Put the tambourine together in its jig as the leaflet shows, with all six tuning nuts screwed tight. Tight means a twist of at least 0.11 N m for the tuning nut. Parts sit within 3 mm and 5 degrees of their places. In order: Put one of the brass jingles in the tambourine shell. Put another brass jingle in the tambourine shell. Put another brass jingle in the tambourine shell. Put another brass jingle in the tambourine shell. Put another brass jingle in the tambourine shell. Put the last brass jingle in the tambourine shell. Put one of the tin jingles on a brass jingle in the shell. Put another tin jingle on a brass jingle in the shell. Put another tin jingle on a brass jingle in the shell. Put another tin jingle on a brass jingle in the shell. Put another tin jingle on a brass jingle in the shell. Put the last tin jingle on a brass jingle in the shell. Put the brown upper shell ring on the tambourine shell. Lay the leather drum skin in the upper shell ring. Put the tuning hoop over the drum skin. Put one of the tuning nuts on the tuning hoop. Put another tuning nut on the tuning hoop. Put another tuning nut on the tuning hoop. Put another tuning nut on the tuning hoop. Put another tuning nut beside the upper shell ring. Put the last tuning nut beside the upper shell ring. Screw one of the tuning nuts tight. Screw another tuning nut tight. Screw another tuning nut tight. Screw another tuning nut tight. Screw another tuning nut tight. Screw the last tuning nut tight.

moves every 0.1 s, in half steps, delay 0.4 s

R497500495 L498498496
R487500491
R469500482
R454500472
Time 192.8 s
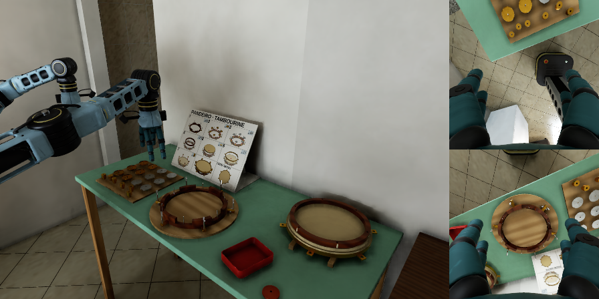C522 R441594476500600500456500590112t519434631i519566631m481566631r481434631e402557412 L353591533500600500544500410112t519566631i519434631m481434631r481566631e282563531

R444500465
R452498468
R466498477
hold
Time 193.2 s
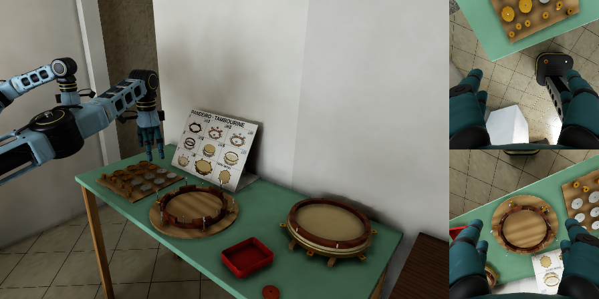C522 R439594475500600500456500590112t519434631i519566631m481566631r481434631e405557410 L353591533500600500544500410112t519566631i519434631m481434631r481566631e282563531

hold
hold
R498500496
hold
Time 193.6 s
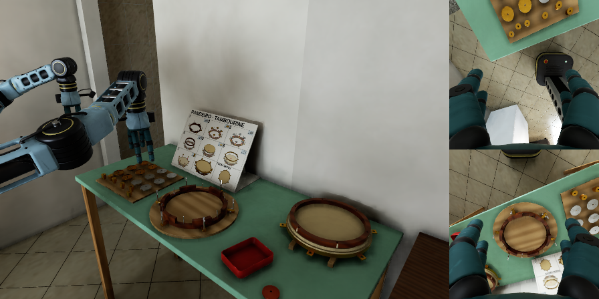C522 R432594471501600500456500590112t519434631i519566631m481566631r481434631e413559400 L353591532500600500544500410112t519566631i519434631m481434631r481566631e282563531

hold
hold
R497498495
R496498493
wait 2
